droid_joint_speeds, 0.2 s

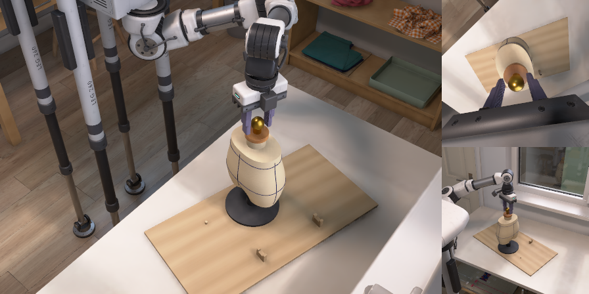R joints -39 107 69 98 69 107 136, 695 -108 306, -1 -1 -100, 36 93 -1, 46. Torso joints 614. Base. Camera 1187 -836 1121, -45 54 -71, 77 64 0

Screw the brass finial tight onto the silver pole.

[0.01, 0.08, -0.08, -0.07, -0.08, 0.07, 0.01, 0.46, 0.000, 0.000, 0.000, 0.00]
